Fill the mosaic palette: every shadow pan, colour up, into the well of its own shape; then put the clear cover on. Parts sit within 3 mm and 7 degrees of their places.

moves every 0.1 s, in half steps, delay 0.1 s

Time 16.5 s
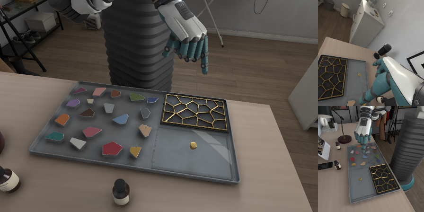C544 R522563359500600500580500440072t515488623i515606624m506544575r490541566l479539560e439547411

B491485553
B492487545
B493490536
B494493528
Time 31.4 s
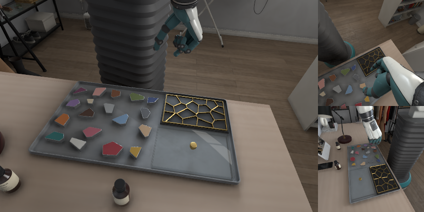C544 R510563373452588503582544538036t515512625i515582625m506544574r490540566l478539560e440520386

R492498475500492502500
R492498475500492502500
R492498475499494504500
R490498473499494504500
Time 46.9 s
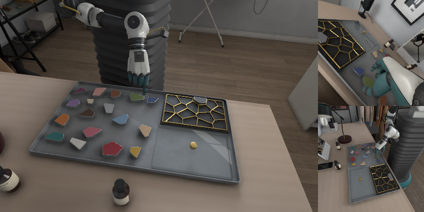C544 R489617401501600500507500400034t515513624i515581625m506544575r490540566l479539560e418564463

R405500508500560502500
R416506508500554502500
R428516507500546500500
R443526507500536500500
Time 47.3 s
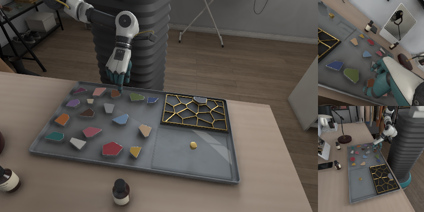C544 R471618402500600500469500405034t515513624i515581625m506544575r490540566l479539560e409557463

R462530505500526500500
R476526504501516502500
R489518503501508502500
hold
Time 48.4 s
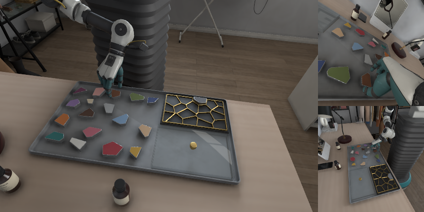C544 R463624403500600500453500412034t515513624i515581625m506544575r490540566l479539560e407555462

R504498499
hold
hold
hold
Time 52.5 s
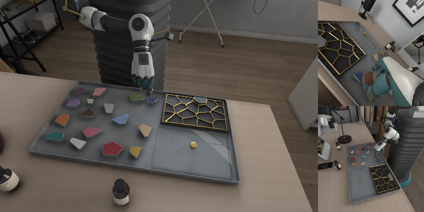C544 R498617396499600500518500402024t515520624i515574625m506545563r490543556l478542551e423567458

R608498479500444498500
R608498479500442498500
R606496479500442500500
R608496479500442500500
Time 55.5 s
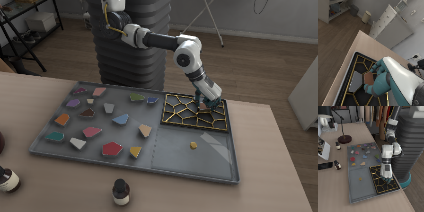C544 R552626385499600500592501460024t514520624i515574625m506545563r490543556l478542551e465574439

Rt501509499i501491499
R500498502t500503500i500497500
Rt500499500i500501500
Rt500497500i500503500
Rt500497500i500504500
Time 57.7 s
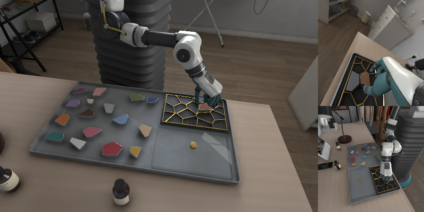C544 R551621383500600500592500460027t515517624i515576625m506544574r490540566l479539559e463573437

R430480450500494500500t500501500i500499500m500500501r500500501
R420486441500494500500t500506499i500494499m500500499r500500499l500500499
R414492438t500498501i500502501m500500501r500500501l500500501
R415494436500496500500
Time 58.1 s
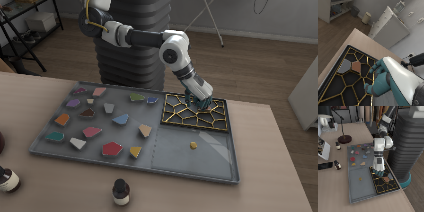C544 R538618374499600500593500463021t515522624i515572625m506544574r490540566l479539559e448567425

R415494436500494500500
R415496436500494500500t500499500
R415496436500494500500
R415498436500494500500
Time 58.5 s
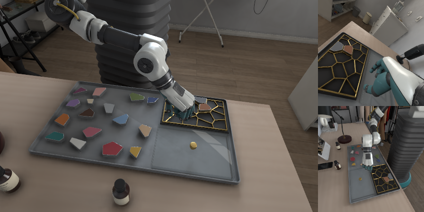C544 R521617361500600500594500466024t515519625i515574626m506544574r490540567l479539560e432552410

R413496435500494500500
R412498437500494500500
R416500438
R425506444500496500500
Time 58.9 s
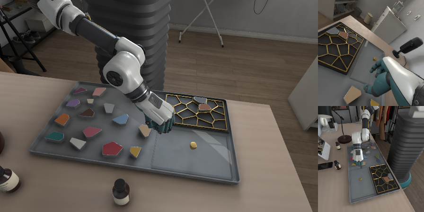C544 R504617348500600500595500470024t515519625i515574626m506544574r490540567l479539560e424534399

R439514454
R453522466
R468526478502498500500
R480524489
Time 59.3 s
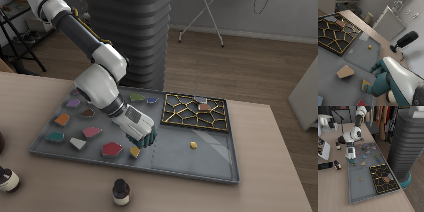C544 R491620338500600500596500472024t515519625i515574626m506544574r490540567l479539560e425528396

R491516496
hold
R500500502
hold
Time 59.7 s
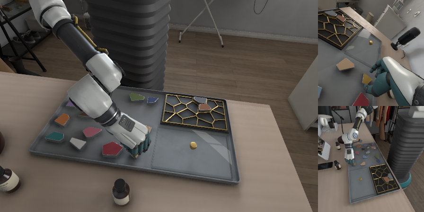C544 R488624336500600501596500473024t515519625i515574626m506544574r490540567l479539560e427533397

hold
hold
hold
R503494503
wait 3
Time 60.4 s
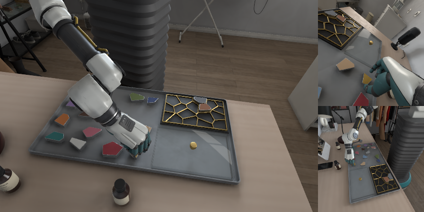C544 R488624336500600501596500473024t515519625i515574626m506544574r490540567l479539560e427533397

R500508502498498500500
R497518503
R497520503
R497516503
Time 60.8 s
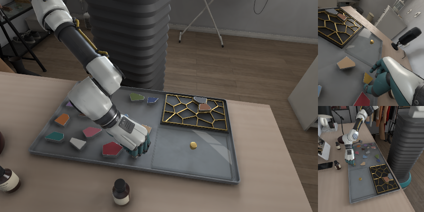C544 R488627336500600500596499474024t515519625i515574626m506544574r490540567l479539560e428535398

R501508502
hold
R501498502
hold
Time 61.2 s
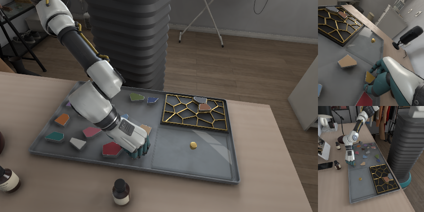C544 R487629336500600500596500474024t515519625i515574626m506544574r490540567l479539560e429537399

Rt500506500i500494500
hold
Ri500493500
Rt500505500i500493500
Rt500500499i500498500
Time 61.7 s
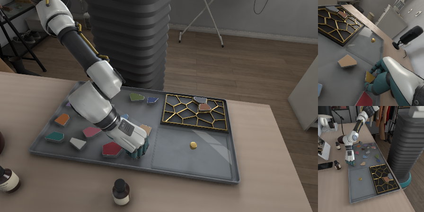C544 R487629336500600500596500474017t515524625i515568626m506544574r490540567l479539560e429537399

Rt500505499i500494498m500500499r500500499l500500499
Rt501509498i501490497m500500497r500500497l500500497
Rt501513497i501488496l501500497
Rm500500497r500500497
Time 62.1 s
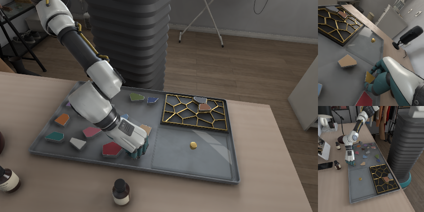C544 R487629336500600500596500474015t515525624i515566625m506544572r490540565l479539558e429537399

Rt501513497m500500497r500500497l501501498
Rm500500497r500500497l501500498
Rm500500497r500500497l500500498
Rm500500497r500500497l500500498
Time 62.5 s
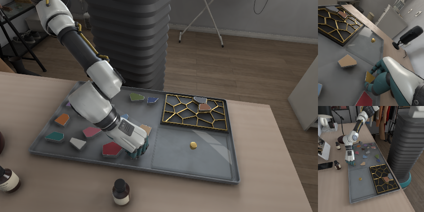C544 R487629336500600500596500474015t515525624i515566625m506544569r490540561l479540555e429537399

hold
R501490502t500512497m500500497r500501497l500501498
R501484502
R501474502
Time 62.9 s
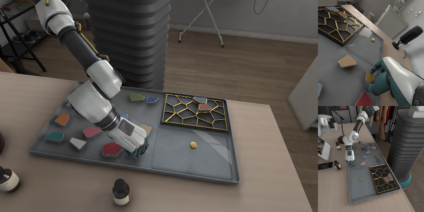C544 R487628336500600500596500474015t515525624i515566625m506544565r490541558l479540553e429537399

R505468505m500501498r500501499l500501498
R514460510500504502500
R528458519500510502500
R546462532500516500500i502488497r499501499
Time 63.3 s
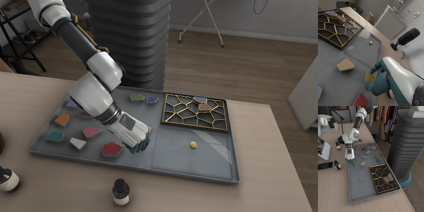C544 R489623337500600500596500472015t515526624i515566625m506545563r490542557l478542551e426532397

R562468542500520500500
R571478546500526500500
R571484544500528500500
R573490545499532498500
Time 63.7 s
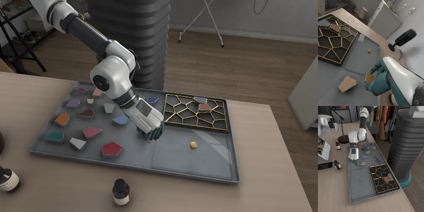C544 R500618344499600500591501459015t515526624i515566625m506545563r490542556l478542551e423531399

R579494548498536500500
R584498552498542500500
R588496553498546500500
R588496555500548500500
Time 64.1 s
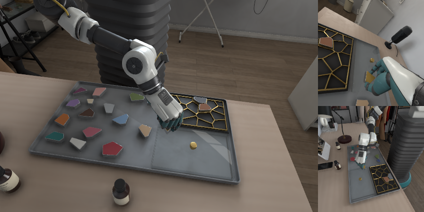C544 R515617353500600500578500437015t515526624i515566625m506545563r490542556l478542551e429549410

R586498552500550500500
R586498552500552500500
R586500552498556501500
R586498554498558501500
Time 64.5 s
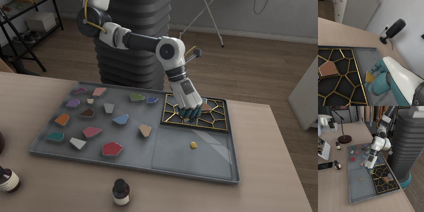C544 R532617363500600500552500415015t515526624i515566625m506545563r490542556l478542551e449568427

R586498554498560501500
R584498554500564500500
R586498552500566500500
R581500549498566500500
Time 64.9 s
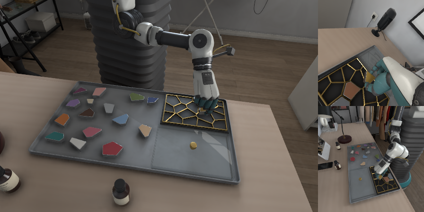C544 R549617374500600500513500401015t515526624i515566625m506545563r490542556l478542551e476574443

R573504545498560500500
R560510540498552500500
R548514530500542500500
R534516523500532500500
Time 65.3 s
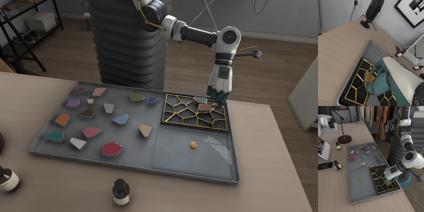C544 R563619382500600500475500403015t515526624i515566625m506545563r490542556l478542551e499568449

R519514515500520500500
R508510510500510500500
hold
hold
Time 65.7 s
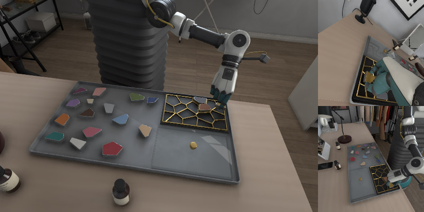C544 R567622385499600500462500407015t515526624i515566625m506545563r490542556l478542551e507563449

hold
hold
hold
R498498501
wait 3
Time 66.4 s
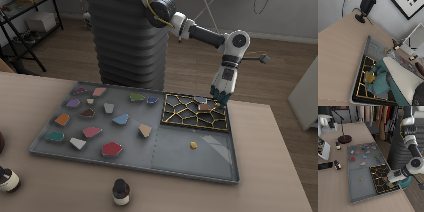C544 R567623385500600500463500407015t515526624i515566625m506545563r490542556l478542551e507563449

R500504500500502500500
R502512500
R502514500500502498500
R500512502
R498508501
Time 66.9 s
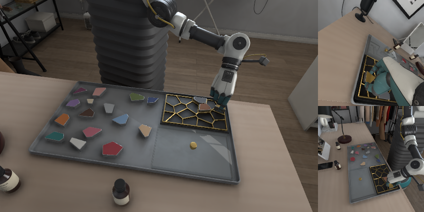C544 R567625384500600500462500408015t515526624i515566625m506545563r490542556l478542551e508562448

R500506502
hold
R500498502t501509498i501491498r500501500
Rt500503500i500497500r500501500
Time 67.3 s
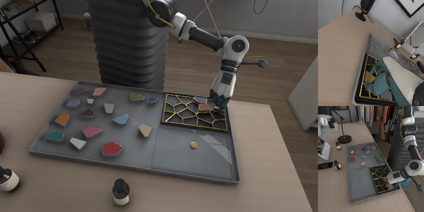C544 R567627384500600500461500408015t515526624i515566625m506545563r490542556l478542551e508562448

Rt500499500i500501500r500499500
Rt500497500i500503500r500499500
Rt500497500
Ri500502500
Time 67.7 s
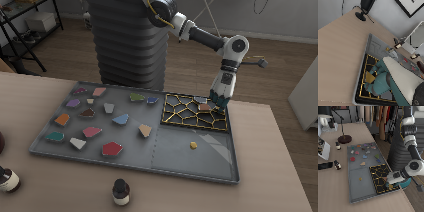C544 R567627384500600500462500408018t515524624i515568625m506545563r490542556l478542551e508562448

Rt500499500i500502500m500499503r500499502l500499502
Rm500499507r500499504l500499503
Rm500498507l501498506
Ri500501500m500500506r500499506l500500504
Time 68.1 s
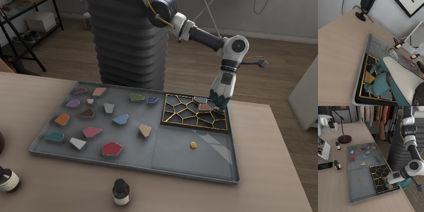C544 R567627384500600500462500408020t514522624i515571625m506544566r490541558l478541552e508562448

Rm500500502l500500502
Rm500500502r500500504l500500502
Rm500500502r500500502
Rr500500502
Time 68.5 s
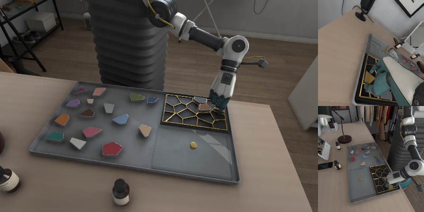C544 R567627384500600500462500408021t514522624i515572625m507543572r490540564l478540557e508562448

R500494502m500501502l501500501
R500488502l501500501
R500480502
R499474504l500499501
R489472501498502500500t500488500i500511500
